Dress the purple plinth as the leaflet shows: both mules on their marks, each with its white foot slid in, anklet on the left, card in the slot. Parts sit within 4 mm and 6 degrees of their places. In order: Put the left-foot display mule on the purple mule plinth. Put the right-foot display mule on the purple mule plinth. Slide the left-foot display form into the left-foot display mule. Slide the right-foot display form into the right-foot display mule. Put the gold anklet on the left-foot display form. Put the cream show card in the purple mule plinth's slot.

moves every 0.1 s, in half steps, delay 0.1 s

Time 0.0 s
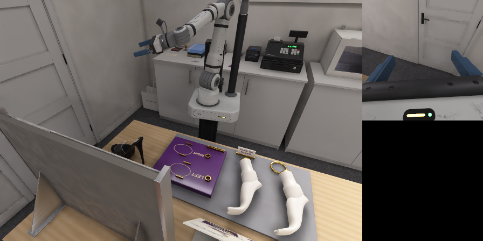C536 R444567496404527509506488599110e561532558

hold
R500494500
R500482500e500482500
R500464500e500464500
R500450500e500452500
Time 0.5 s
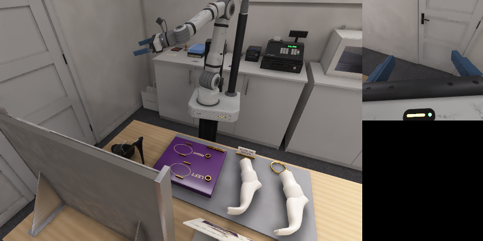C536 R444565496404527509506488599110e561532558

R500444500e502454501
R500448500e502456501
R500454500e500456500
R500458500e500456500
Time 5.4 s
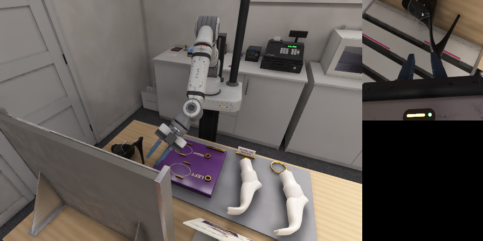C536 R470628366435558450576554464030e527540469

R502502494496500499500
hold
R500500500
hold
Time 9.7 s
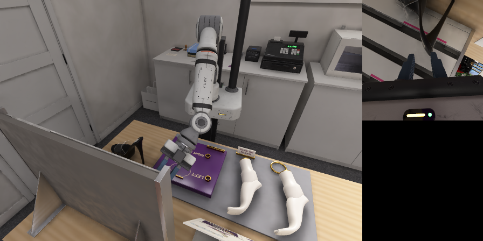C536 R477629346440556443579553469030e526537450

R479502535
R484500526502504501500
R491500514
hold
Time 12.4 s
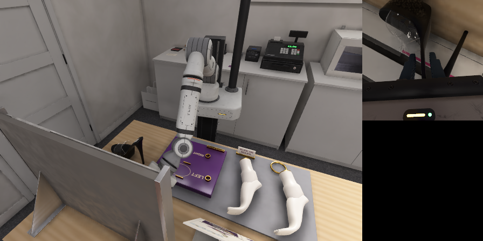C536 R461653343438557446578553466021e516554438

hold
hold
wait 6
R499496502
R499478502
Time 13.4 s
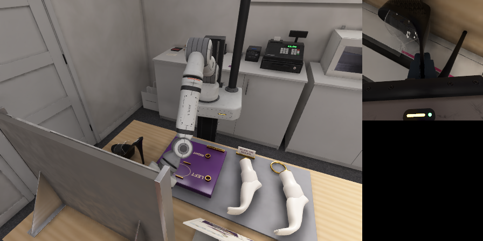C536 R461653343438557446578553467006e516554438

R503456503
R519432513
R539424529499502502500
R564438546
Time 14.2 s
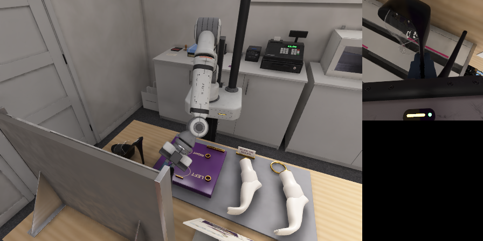C536 R477637354437557447578553465006e526538449

R591480568499502502500
R591480568
R591482568500502500500
R586484564500504500500
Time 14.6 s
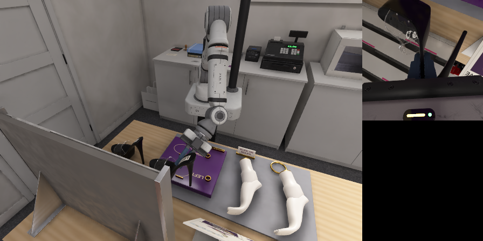C536 R495633367436556447577553464006e536529457

R576490556
R554504540
R532516524
R513516511
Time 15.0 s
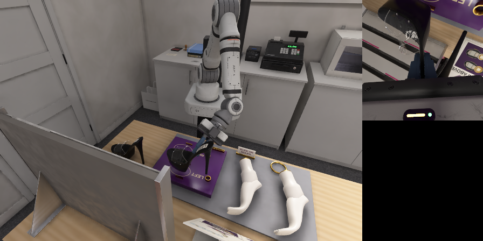C536 R510632378436557448577552462006e544525464

hold
hold
R501496503501500503500
hold
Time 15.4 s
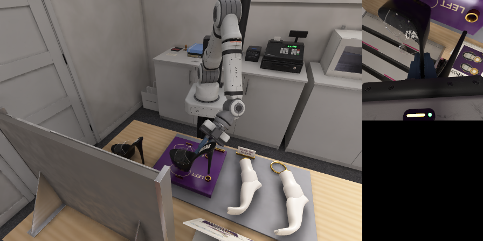C536 R512634379436557448577552463006e545525463

hold
R500498500499500502500
hold
hold
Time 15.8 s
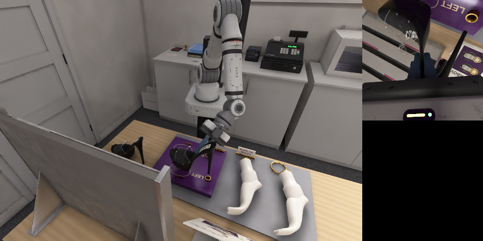C536 R512634379436557449576553463006e545526463

R499510502
R501526504497498501500
R501540504
R501544504
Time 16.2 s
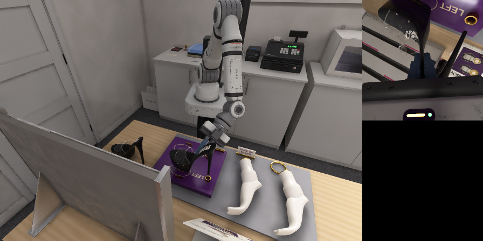C536 R512637379436556448576553463006e545527461

R499536504
R499526502
R500512500
hold
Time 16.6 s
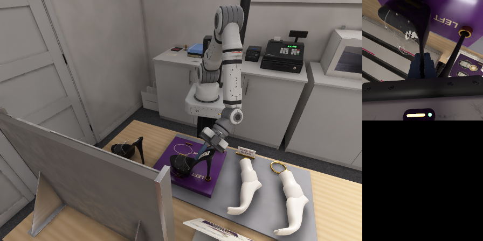C536 R512644380436556447576553463006e546531456

hold
R499500502500500500524
hold
hold
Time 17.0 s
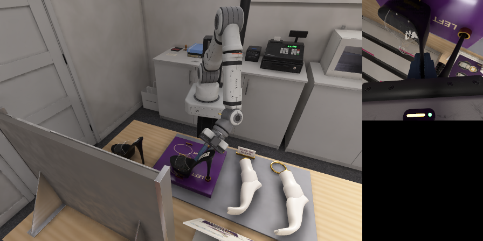C536 R512645380436556447576553463010e546531455

hold
hold
hold
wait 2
R514486514
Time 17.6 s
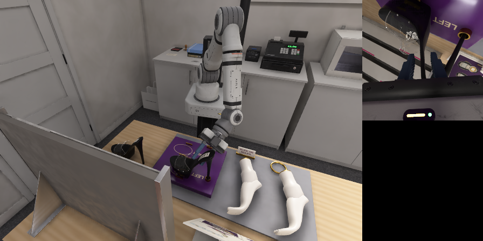C536 R512645380436556447576553463030e546531455

R527472531
R528462559
R511462582
R476470591
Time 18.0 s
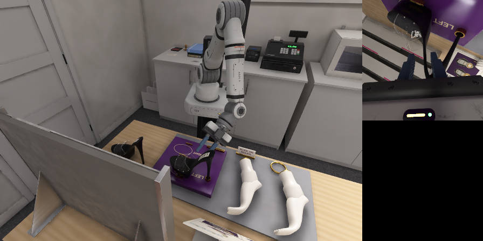C536 R517640388436556447576553463030e548527461

R441480589500502500500
R411486577
R397486563
R390486552500502500500
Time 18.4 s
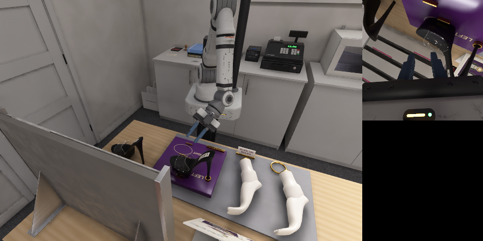C536 R504636405436556447576553463030e542519473

R389486550
R387486543502504501500
R385484538
R384484529
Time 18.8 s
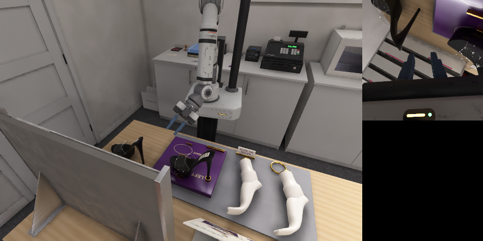C536 R482633414435556449576553462030e531516481

R383484518
R389486503
R398490489500502500500
R422492481
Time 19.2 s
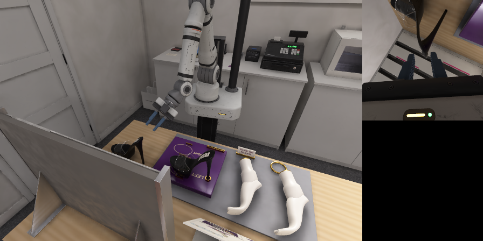C536 R460630417435556449576553462030e521516486

R447494481
R475496487
hold
hold
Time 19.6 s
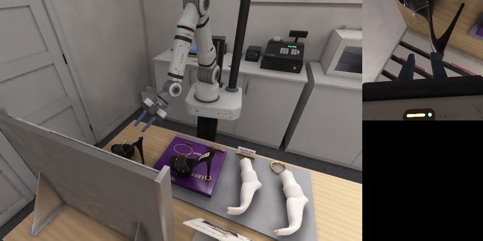C536 R450629414435556449576553461030e516517484

hold
hold
B499500500
B494500500
B486500500
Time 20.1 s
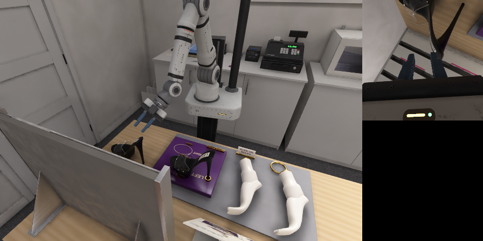C536 R450629414435556449575553461030e516517484

B483500500
B488500500
hold
hold
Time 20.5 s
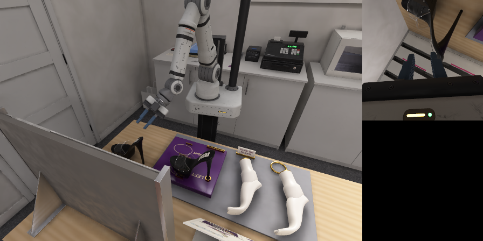C536 R452629420435556449575553461030e518517489

hold
hold
R497516497
R492538493
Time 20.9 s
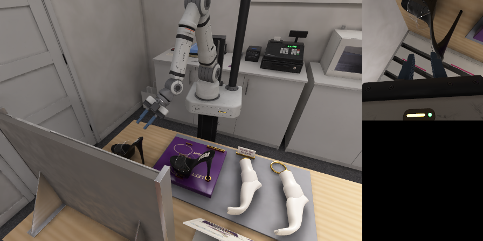C536 R452629420435556449575553461030e518517490

R485562488500502500500
R482570485
R475570481
R470560477
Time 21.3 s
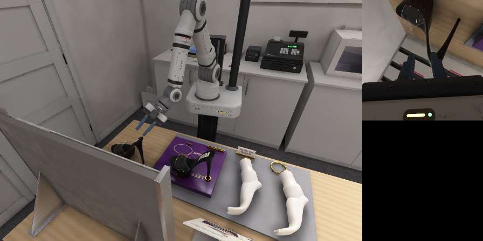C536 R449639418434556450575553460030e511523480

R466546475
R466536475
R470526477
R477520481
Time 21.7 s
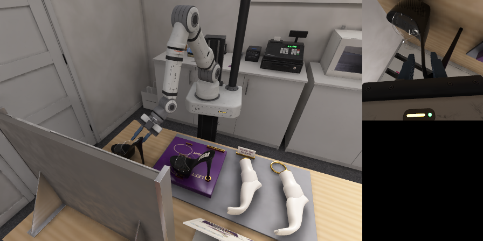C536 R443650413434556450575553460030e503532472

R487510489
hold
hold
hold
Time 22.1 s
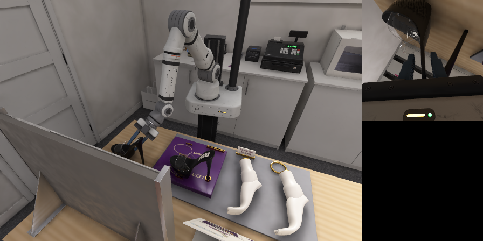C536 R439652410434556450575553460030e501535469

R500500500500500500470
hold
hold
hold
hold
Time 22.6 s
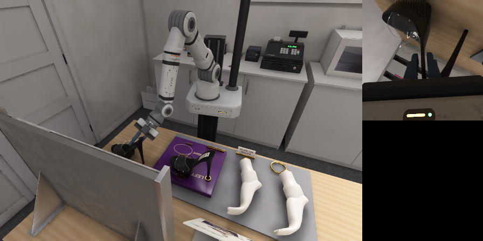C536 R439652410434556450575553460011e501535469

hold
hold
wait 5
R501488503
R501466503
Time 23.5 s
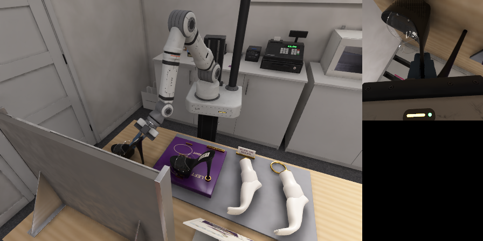C536 R439652410434556450575553461006e501535469

R513442500
R536426500
R567434502
R596456504501498503500
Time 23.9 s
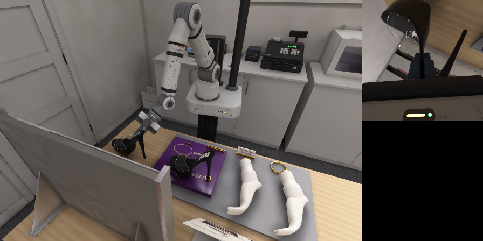C536 R444642410434557450575552460006e506528475

R611476503
R616484503
R616484503499498502500
R615484505
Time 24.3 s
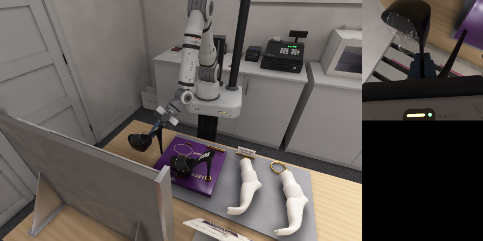C536 R466637411434557450575553461006e520522479

R616484503500496500500
R616484503
R616484503
R618484503499498502500
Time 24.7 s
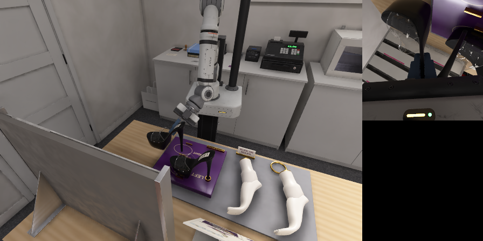C536 R489634411435557449576553462006e532518482

R612486501
R606490501499496502500
R584500502
R555512500
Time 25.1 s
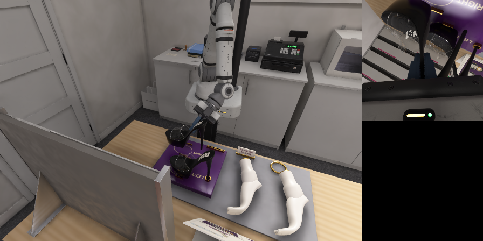C536 R510632412436557448577553463006e543516485

R528518499
hold
hold
hold
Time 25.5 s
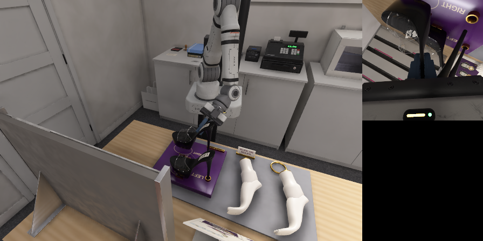C536 R516634411436557448577553463006e547518482

R502512501
R504526501499500504500
R504538501
R502540501
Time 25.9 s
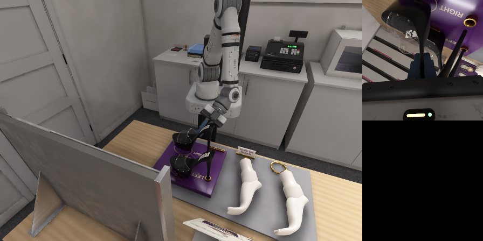C536 R516638411436556448576553463006e548519479

R499536502
R499526502
R501512503
hold
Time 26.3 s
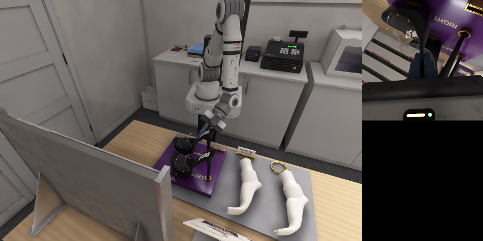C536 R516644411436556448576553463006e549524472

hold
R500498500
hold
R500500500500500500524
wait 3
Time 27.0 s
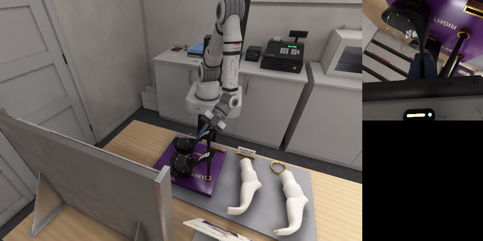C536 R516645411436556448577553463007e549524471

hold
hold
hold
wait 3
R512488513500500500538
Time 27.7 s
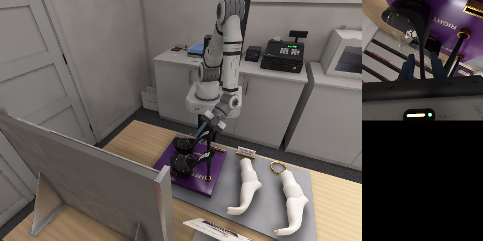C536 R516645411436556448576553463030e550524471

R529476525502500501500
R553470536506500494500
R567476538513500488500
R573488532521500478500
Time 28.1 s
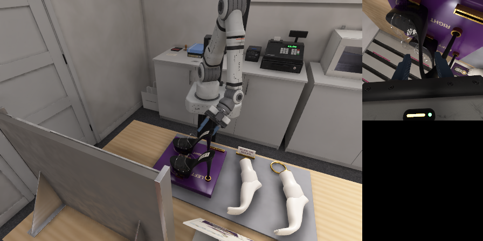C536 R523640416437559449577552465050e552521477

R574502524525498473500
R575510510523496466500
R577512498519494464500
R577512487516494461500
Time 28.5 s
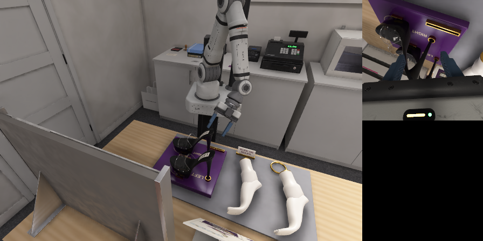C536 R538641420451576458587541473068e553516488

R577512480514494460500
R575512473510492461500
R576510470506492460500
R577510468502490458500
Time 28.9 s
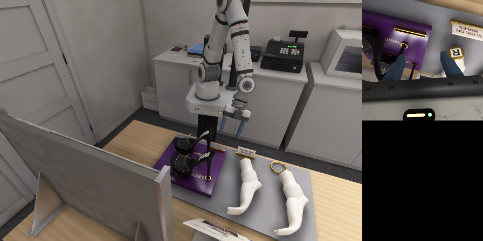C536 R553643416475589463596519480068e552515489

R577508463498490459500
R576508459494490464500
R575508456490490467500
R579506451483488469500
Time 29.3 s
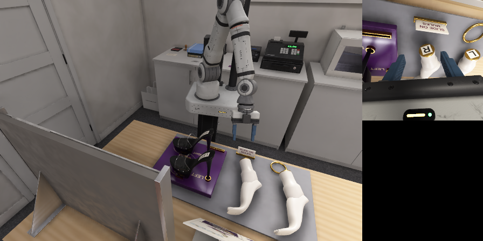C536 R569645409501592460599493486068e552517486

R583506446476490470500
R577506449474492476500
R565506453476494485500
R551504457475496491500
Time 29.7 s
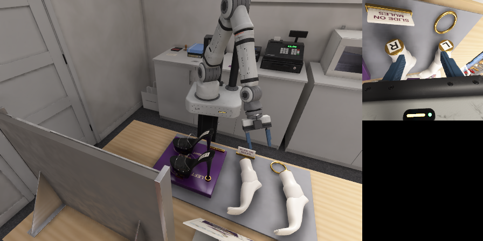C536 R584646398519583448596474495068e555520479

R549502456474498495500
R555502445470500500500
R560502432464504506500
R553502428462508512500
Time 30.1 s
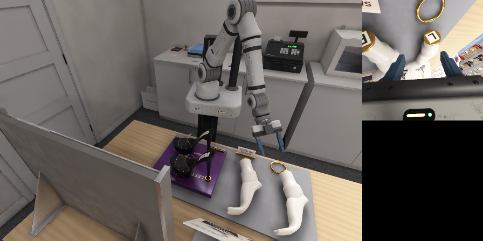C536 R594646388521571433596472501068e562525473

R540502429465510515500
R528500433469512517500
R518500443473514516500
R511500457481512512500
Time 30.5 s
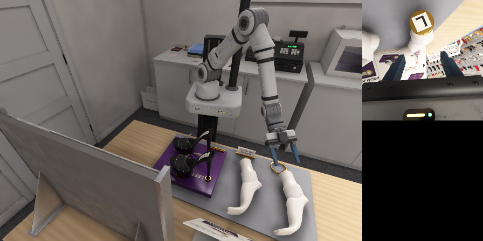C536 R602647373509556418599483499068e572534465

R506500472488508509500
R500498487
R499498497497502501500
hold
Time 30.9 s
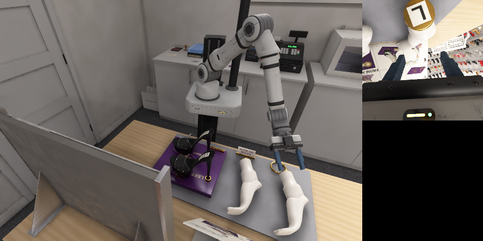C536 R603646368502550414599488495068e577539462

hold
R503518497
R506536496
R507554492
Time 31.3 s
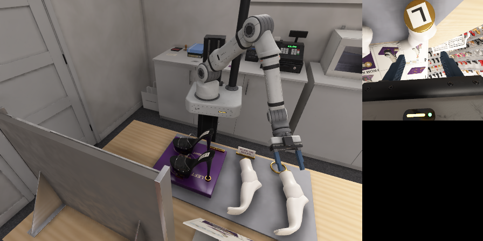C536 R603649368501550413599488495068e578540462

R510560491
R507562492
R506556494
R506544494
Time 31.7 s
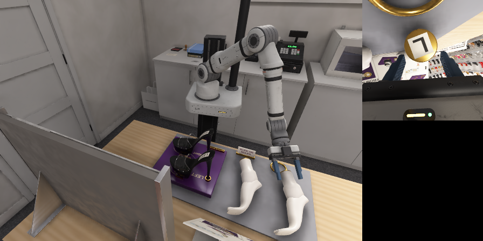C536 R604660366501550413599488495068e582548455

R504532495
R503518499
R500506500
hold
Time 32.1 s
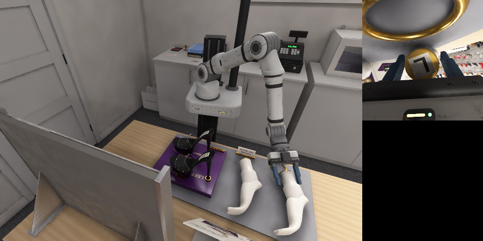C536 R605666366501550413599488495068e584554452

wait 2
R500500500501500498460
R499500502501500498460
R499500502500500500460
R500500500500500500460
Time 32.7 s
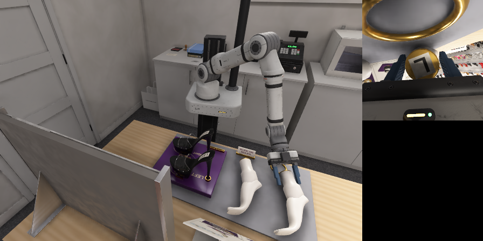C536 R605666366502550413599487495059e584554452

R500500500500500500460
R500500500500500500490
R500500500500500500490
R500500500500500500490
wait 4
R500496500
R500478500
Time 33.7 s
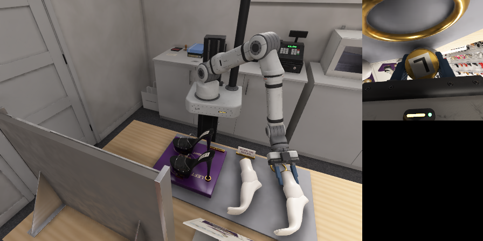C536 R605666366502550413599487495048e584554452

R500452500
R493422502505500493500
R483406505511502487500
R468398506520502479500
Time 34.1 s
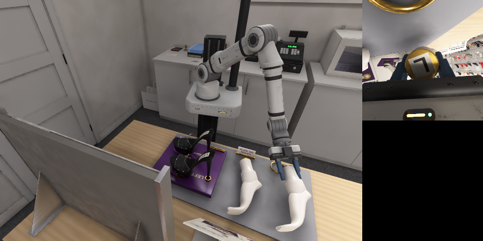C536 R604656366503552415599485495048e581548456

R458400506524502474500
R451398506525502473500
R449398507525504473500
R451398508525504473500
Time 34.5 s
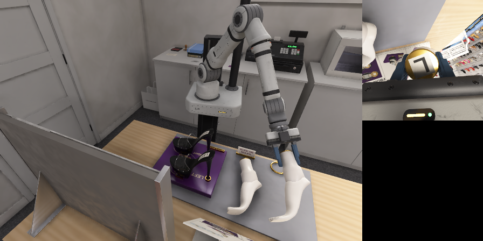C536 R596636368512564425595469489048e567531467

R451398508522502474500
R451398508519500475500
R451396508519500475500
R451394506519498477500
